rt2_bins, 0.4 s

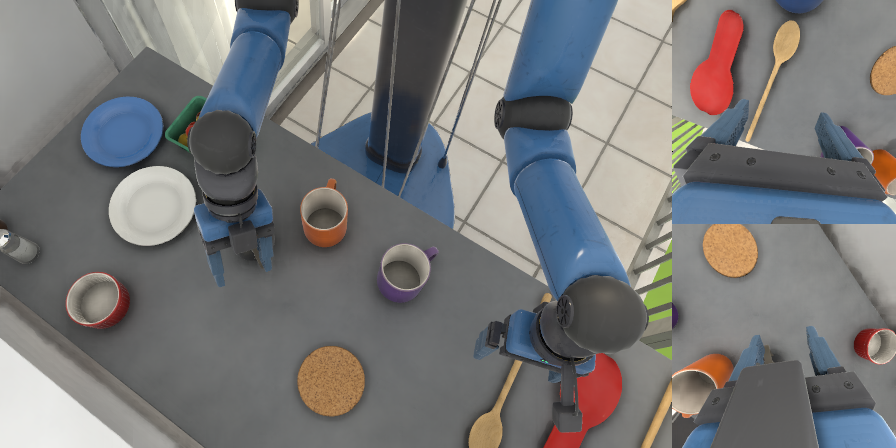R 559 -13 973, 39 17 -90, 76 -62 21, 62. L 496 397 981, 10 1 -100, 18 -98 0, 94. Base. Camera 675 207 1680, -32 -17 -93, -46 89 0

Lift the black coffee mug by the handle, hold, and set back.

0 116 125 128 127 130 126 87 128 128 128 128 128 128 0 128 128 128
